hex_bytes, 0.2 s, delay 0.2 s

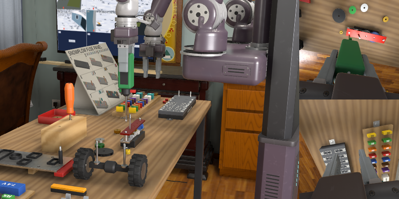R 14 276 1674, 0 100 0, -96 0 27, 40. L -69 193 1309, 0 100 -1, 25 1 97, 46. Base. Camera 461, 0 22 98, 100 -2 0

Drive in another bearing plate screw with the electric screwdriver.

8008008008008008009447FBA157CA7FB80A8099E1800800800
